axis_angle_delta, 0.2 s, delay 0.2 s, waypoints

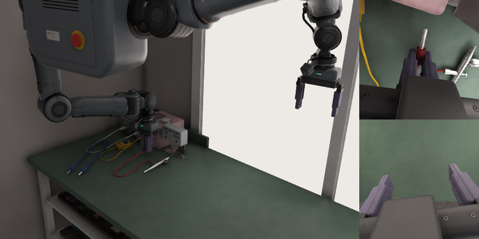R 359 -535 365, 0 0 -100, 0 -100 0, 94. L 381 122 35, 0 0 -100, -8 -100 0, 12. Base. Camera -787 -846 784, 76 53 -38, 57 -82 1

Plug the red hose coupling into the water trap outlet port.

right position: 0.0 0.0 0.0
left position: -0.8 -7.3 3.7; rotation: -0.32 -0.95 0.07 0.4; gripper: 0.0
base: 0.0 0.0 0.0
